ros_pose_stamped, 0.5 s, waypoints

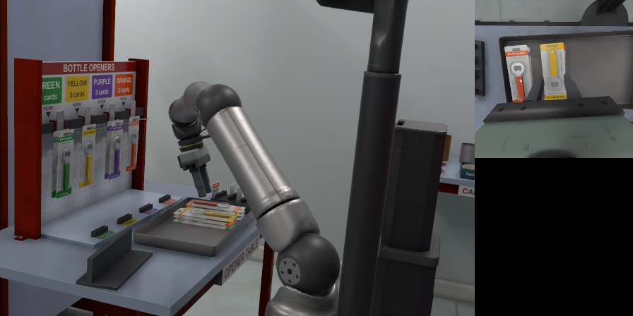R 429 -429 876, -34 -3 -94, -11 99 0, 40. Base. Camera -153 1003 1279, 32 -93 -19, -94 -34 7
pose: {position: {x: 0.4294, y: -0.4291, z: 0.8755}, orientation: {x: 0.054, y: -0.984, z: 0.007, w: 0.172}}
gripper: {position: 0.0403}
base: {forward: 0.0000, left: 0.0000, turn_left: 0.000}

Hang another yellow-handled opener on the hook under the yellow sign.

pose: {position: {x: 0.4107, y: -0.4310, z: 0.8231}, orientation: {x: 0.049, y: -0.983, z: 0.011, w: 0.175}}
base: {forward: 0.0000, left: -0.0002, turn_left: 0.000}
